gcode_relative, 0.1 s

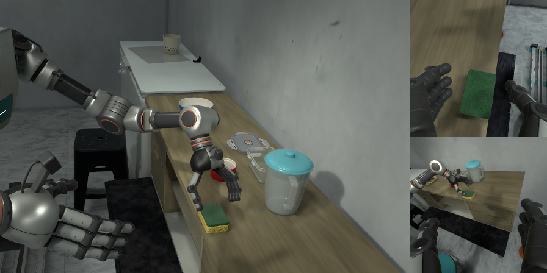R 525 -414 328, 57 70 -43, 72 -68 -15, 126, tips 0 -75 145, 23 74 147, 0 74 147, -23 74 147. L 732 -2 86, 33 -50 -80, -89 -45 -9, 87, tips 0 53 145, 23 -51 147, 0 -51 147, -23 -51 147. Base. Camera 698 -920 717, -1 90 -43, 100 5 7

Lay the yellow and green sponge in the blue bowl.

T2 G91 G1 X0.0 Y0.0 Z-4.1 A0.0 B0.0 C0.0 S86.7
T2 M100 (thumb) 0.0 -1.5 0.1
